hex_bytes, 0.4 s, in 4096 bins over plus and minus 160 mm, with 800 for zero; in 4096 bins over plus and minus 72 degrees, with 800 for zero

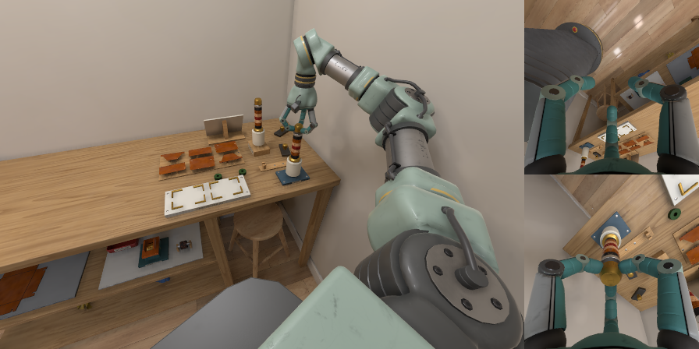R 124 341 607, 0 100 0, -61 0 79, 24, tips 0 -22 132, 17 8 132, -17 8 132. L -378 255 -63, 0 100 0, -99 0 -15, 55, tips 0 36 146, 31 -18 146, -31 -17 146. Base. Head -39 42. Camera 557, 0 67 74, 100 0 0

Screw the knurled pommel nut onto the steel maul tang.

7F580080280280197CEEF8008008008008008008008008008008008008008008009CD800800800800800800800800800800800800800800
